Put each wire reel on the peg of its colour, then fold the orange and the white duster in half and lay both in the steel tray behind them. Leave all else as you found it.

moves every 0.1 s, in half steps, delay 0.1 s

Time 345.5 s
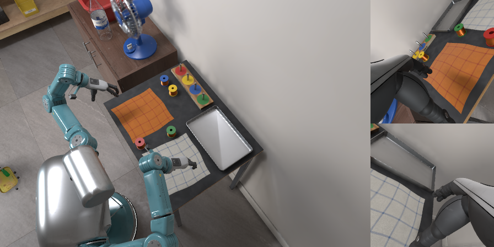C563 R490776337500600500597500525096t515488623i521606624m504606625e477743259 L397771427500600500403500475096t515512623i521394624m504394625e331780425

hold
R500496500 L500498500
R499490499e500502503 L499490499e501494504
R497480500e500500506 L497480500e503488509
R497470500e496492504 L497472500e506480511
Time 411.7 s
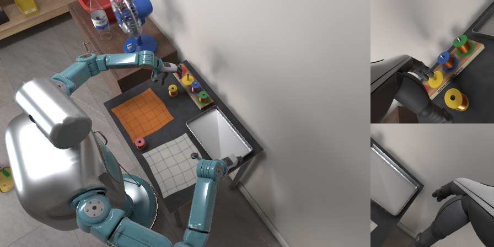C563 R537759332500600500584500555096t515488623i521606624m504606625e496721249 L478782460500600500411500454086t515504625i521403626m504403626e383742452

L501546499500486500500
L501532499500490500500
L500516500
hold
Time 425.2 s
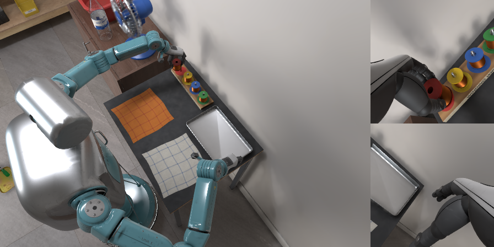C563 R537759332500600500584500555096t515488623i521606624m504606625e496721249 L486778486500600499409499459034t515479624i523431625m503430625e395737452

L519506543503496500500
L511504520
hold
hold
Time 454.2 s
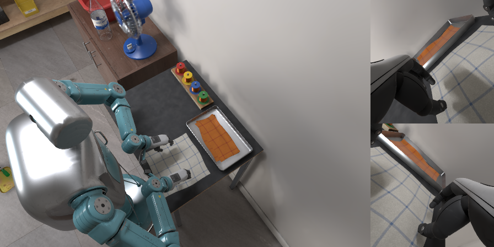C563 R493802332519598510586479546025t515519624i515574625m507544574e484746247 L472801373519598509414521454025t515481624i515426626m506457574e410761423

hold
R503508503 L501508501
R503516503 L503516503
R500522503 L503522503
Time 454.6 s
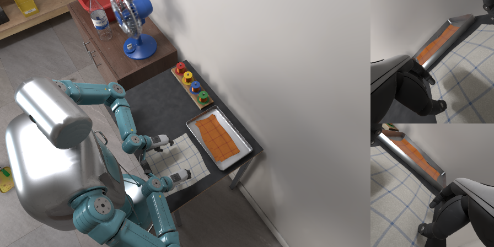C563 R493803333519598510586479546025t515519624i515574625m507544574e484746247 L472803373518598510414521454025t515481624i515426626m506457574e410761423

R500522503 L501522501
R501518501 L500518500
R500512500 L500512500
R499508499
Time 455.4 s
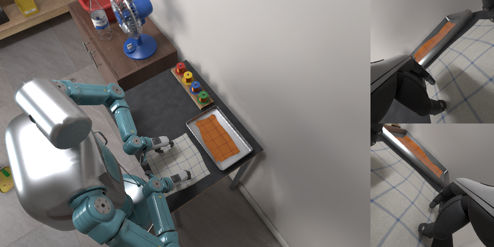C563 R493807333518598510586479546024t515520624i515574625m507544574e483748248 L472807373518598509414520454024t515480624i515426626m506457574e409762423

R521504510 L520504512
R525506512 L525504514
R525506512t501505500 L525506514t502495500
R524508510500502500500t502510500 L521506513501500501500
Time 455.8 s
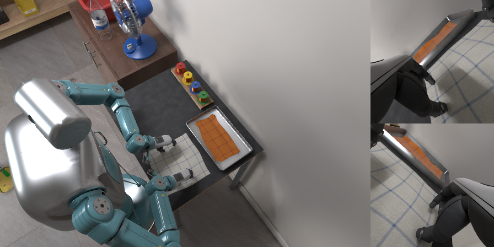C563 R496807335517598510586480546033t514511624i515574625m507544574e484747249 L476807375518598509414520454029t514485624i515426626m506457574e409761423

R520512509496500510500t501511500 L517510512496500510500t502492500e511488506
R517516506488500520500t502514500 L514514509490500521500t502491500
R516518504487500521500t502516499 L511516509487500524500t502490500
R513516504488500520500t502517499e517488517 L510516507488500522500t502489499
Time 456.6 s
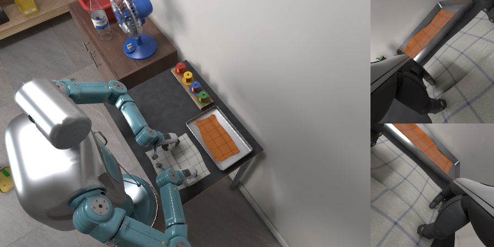C563 R499808336499600500588501547025t515519625i515573625m507544574e488744253 L478808376500600500412500453022t516479625i515427625m506457574e413758424

Rt501511498 Lt500495499i499498500
Rt501509499i501494500m500500497 Lt500497499
Rt501512498i500496499m500500497 Lt500495500i500502501
R506506500t502519496i501491497m500500497 Lt499497501i500503501
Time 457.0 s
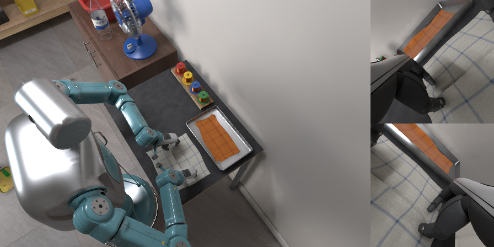C563 R499809336499600500588501547018t515520624i516562624m507544570e488744253 L478808376500600500412500453017t516475624i515428625m506457574e413758424

R501502501500500500500t500500501i498503502m499500504 L501502501500500500500i500504501
Rt500494501i499505503 Lt499497500i500505500
R501500501i499503502m500500505 Lt499495500i500507500
Ri500499501 Lt500495500i501507500
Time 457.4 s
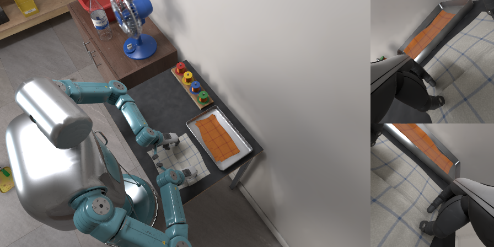C563 R499808336498600500588502547014t515523624i516561625m506544573e488744253 L479808376501600500412500453013t515472625i515431626m506457574e413758424

Ri500498501 Lt500496500i501508499
Ri500497500 Lt500495500i500503499
Ri500496500 Lt500495500
R499506499i501495500 L499506499t500495499
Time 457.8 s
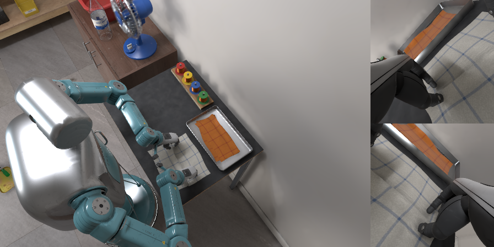C563 R499808336499600500588501547016t515520624i516559625m506544574e488744253 L479808376501600500412501453006t515467625i515434626m506457574e413758424

Ri501495500 Lt500494500
R499508499i501493499 L500506500t500497500i500502500
Rt500508499i501492497m500500499 Lt501492497i501508498m500500499
Rt501515498i502486495m500500497 Lt502484494i503516495m500500497
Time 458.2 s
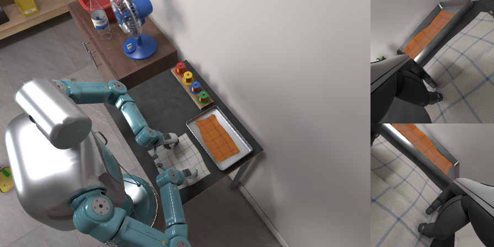C563 R499808337499600501588500547015t515520624i516557626m506544574e488744253 L478808376500600499412500453003t515465625i515435626m506457574e413758424

Rt501520496i503481492 Lt502479492i503519494
Rt502517496m500500497 Lt502484494i502513495m500500497
Rt502514496i502492496m500500497 L501504501i502512496m500500497
Ri502491496m500500497 L501506501m500500497
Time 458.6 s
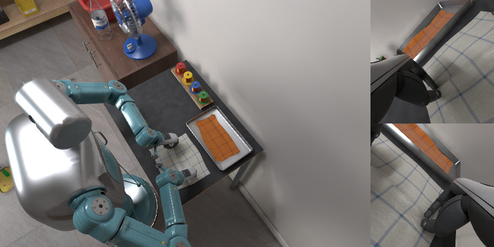C563 R498809336498600500588501547000t515529623i518544622m507544571e488744253 L478808376500600499412500453000t515459623i516443624m506457571e413758424

Rt502515496i502490496m500500497 Lm500500497
Ri502489496m500500497 Lm500500497
Rt502516496m500500497 Lm500500497
Rt501518495i502488495m500500497 Lm500500497
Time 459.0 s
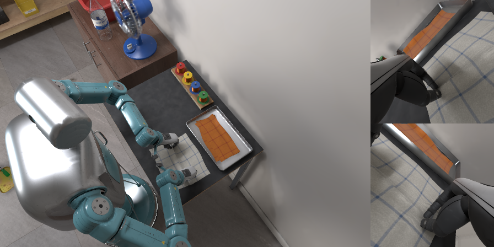C563 R499809336498600500588501547000t515529624i518544622m507544567e488744253 L478808376500600499412500453000t516459623i517444624m507456567e413758424

Rt502519495m500500497 Lm500500497
R501502499t502521494i503486493m500501498 L501504501m500499498
R501498499t502522494m500501498 L501500501
R501496499 L501498501m500499499
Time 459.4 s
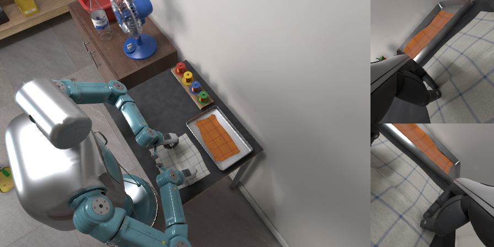C563 R499808336498600500588502547000t515529624i518543623m507544564e488744253 L478808376500600499412500453000t516459623i517444624m507456563e413758424

L501496501i501512495
R500490500 L500490500
R500482500t502522493 L500482500
R500472500 L500474500
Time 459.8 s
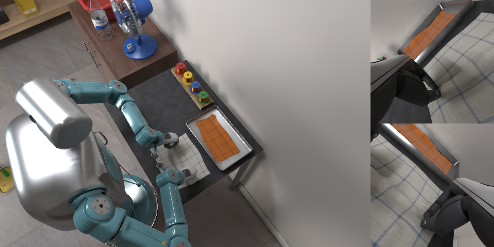C563 R499807336498600500588501547000t515530625i518543623m507545563e488744253 L478807376500600499412500453000t515459623i516444624m507455563e413758424

R501466499 L499468501
R503468497 L497468503
R500474497 L499472504
R501484499 L500484503
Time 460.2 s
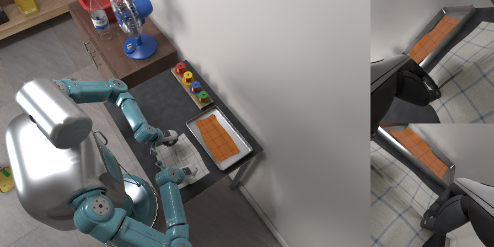C563 R499800336499600500588501547000t515530625i518544623m507545563e489741252 L478800376500600499412500453000t515459623i516444624m507455563e414757425

hold
R501500499 L500500500
hold
R500500500 L500498500
R503492503 L503492503
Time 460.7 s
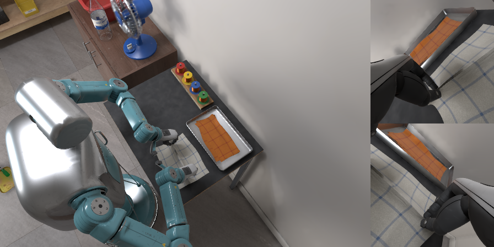C563 R499799336498600500588501547000t515530625i518544623m507545563e490740252 L478799377500600500412500453000t515459623i516444624m507455563e414756426

R507480504500498500500 L507482504500498500500
R513464510500496500500 L510468507500496500500e516484504
R521452516500494500500 L515456510501494501500
R529440522499494499500e522466514 L522444514501494501500
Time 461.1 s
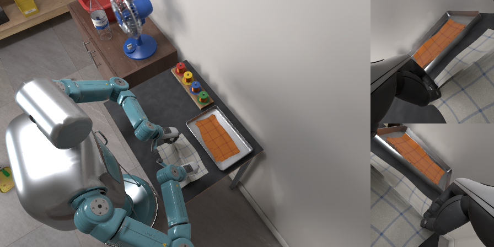C563 R501793337499600500588501548000t515530625i518544623m507545563e491739252 L480794378500600500413500452000t515459623i516444624m507455563e416754426

R538432527499492499500 L528436517500494500500
R543434533500492500500 L532434522500492500500
R546444536501492499500 L535442524500492500500
R545460532501494499500 L532456522500494500500
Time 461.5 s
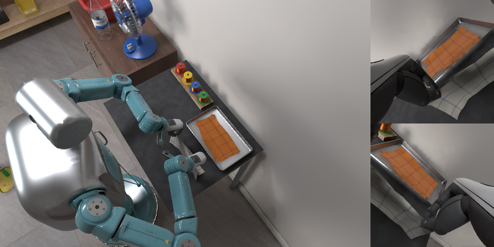C563 R510780343499600500585501553000t515530625i518544623m507545563e496732256 L486781382500600500415500447000t515459623i516444624m507455563e421749426

R538476527500494500500 L529470519500494500500
R538492524 L534488523
R542508529501498499500 L542506529501498499500e507486504
R551518535 L551518535e507488504
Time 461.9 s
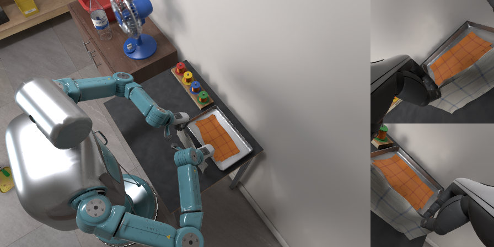C563 R518776349499600500583501556000t515530625i518544623m507545563e498729261 L493776387500600500417500444000t515459623i516444624m507455563e425744426

R555522539501500496500 L555522539501500499500e506490500
R558526539 L558526539e507494496
R556530537 L556528537501500496500e507496493
R553534537501500499500 L555534536
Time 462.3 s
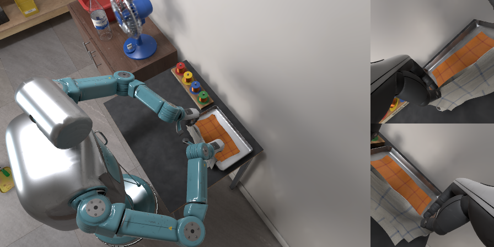C563 R530781357501600500583499556000t515530625i518544623m507545563e499731269 L505781395500600501417500444000t515459623i516444624m507455563e427742426

R552538536503500497500 L552538536
R549544533 L551542535500500497500
R549546533503500497500 L549544533501500496500
R549546533e494510554 L549546533
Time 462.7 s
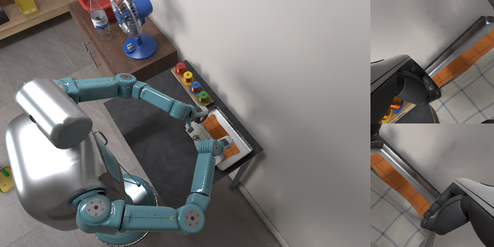C563 R541789365502600501583498556000t515530625i518544623m507545563e499734279 L516789402502600501417502444000t515459623i516444624m507455563e429742422

R549546533e491508559 L548548532503502497500
R549544533501500496500e488508565 L549546530
R546546533 L548546532500500497500
R541538527 L539540526500500497500
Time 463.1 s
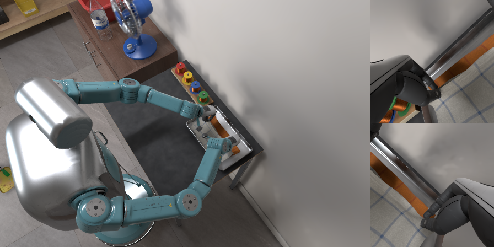C563 R550798371503600502583497556000t515530625i518544623m507545563e497736292 L525798408502600503417503444000t515459623i516444624m507455563e434741415

R529530522 L531530520e529478449
R517516512501502499500 L518516510503500497500e520480466
hold
R500500500501500499500
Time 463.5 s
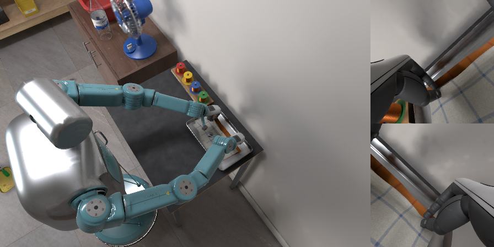C563 R557804376504600503583496556000t515530625i518544623m507545563e493737305 L532804413504600503417505444000t515459623i516444624m507455563e439737405

L500500500
hold
hold
R504500501501500499500t502520494i503487494 L501500501t502486495i502511496
R506500503501500496500t501511497i500499499m500499504 L506500503501500496500t501496498i501503499m500500502
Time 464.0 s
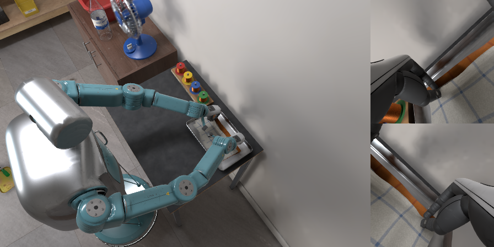C563 R557804376504600503583495556000t515530625i518544623m507545563e493737304 L532804413504600503417505444000t515459623i516444624m507455563e439737405

R507498504503500494500t501498499i498521503m500500507 L507498504503500494500t500513501i499490501m500501504
R507498507503500494500t500490500i497527503m500499510 L507498504503500494500t500522501i499483501m500501510
R508496506504500493500t500487500i498528501 L508496506504500493500t500521501i499483501
R507492507504500493500i499515500m500499504 L508492506504500493500
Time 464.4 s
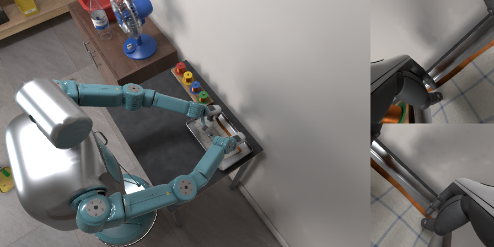C563 R559804377507600505583491556009t515528624i516560626m507544570e493737305 L534804414507600505417509444008t515469624i516435625m507456568e440737404

R506478503i500506499m500500502 L504478504t500504500m499500503e498488521
R500458500t500499500i500501500 L501458501
R496432493 L493432499m500500501
R485414484500500503500 L480414491
